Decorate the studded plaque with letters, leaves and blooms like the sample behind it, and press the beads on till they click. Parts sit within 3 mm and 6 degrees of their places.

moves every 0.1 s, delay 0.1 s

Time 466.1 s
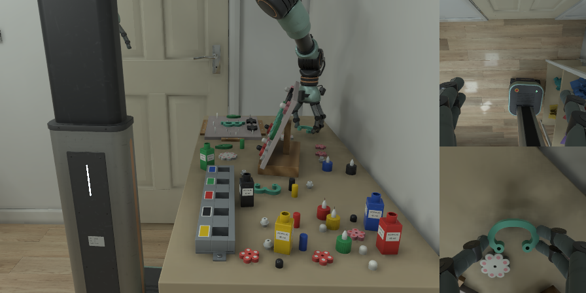C519 R574595573500600500565500424063t500459645i512540646m488539646e539490519 L384534673500600500599500490126t500575645i512426647m488426647e374501598

R447490538500474500500
R447492537500472500500
R445494535500471501500
R445496533500472501500
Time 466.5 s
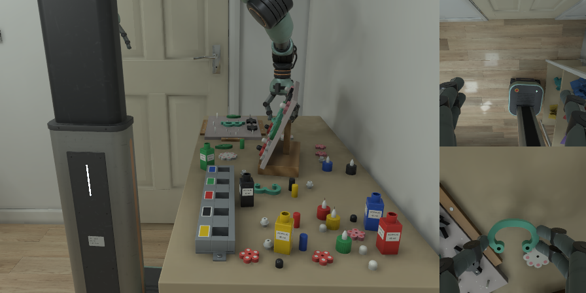C519 R553592589501600500588499452063t500459645i512540646m488539646e532497520 L384534673500600500599500490126t500575645i512426647m488426647e374501598

R444497532500473500500
R442499532501474500500
R446500528500478500500
R452502524500485500500
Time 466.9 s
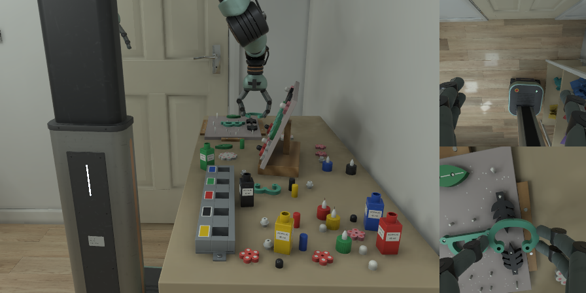C519 R530591603500600500599500490063t500459645i512540646m488539646e517510527 L384534673500600500599500490126t500575645i512426647m488426647e374501598

R461503519500493500500
R473506511
R487507505
R495507501
